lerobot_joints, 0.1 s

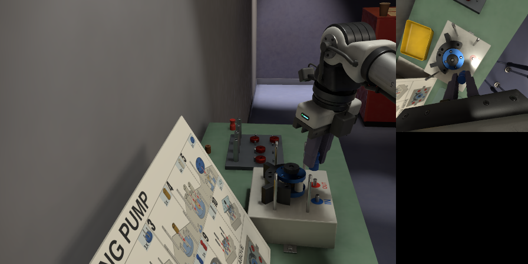R joints -81 91 68 138 75 92 -11, 567 34 998, 14 -16 -98, -74 -67 0, 17. Torso joints 622. Base. Camera 645 715 1348, 19 -90 -40, -98 -18 -5
{"j1.pos": -80.7, "j2.pos": 90.6, "j3.pos": 68.1, "j4.pos": 137.8, "j5.pos": 75.3, "j6.pos": 92.2, "j7.pos": -11.0, "grip.pos": 15, "t1.pos": 622.0, "forward.pos": 0.0, "left.pos": 0.0, "turn_left.pos": 0.0}

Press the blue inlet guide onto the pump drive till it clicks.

{"j1.pos": -83.7, "j2.pos": 87.8, "j3.pos": 72.8, "j4.pos": 140.3, "j5.pos": 79.9, "j6.pos": 90.9, "j7.pos": -9.4, "grip.pos": 0, "t1.pos": 622.1, "forward.pos": 0.1, "left.pos": -0.1, "turn_left.pos": 0.0}
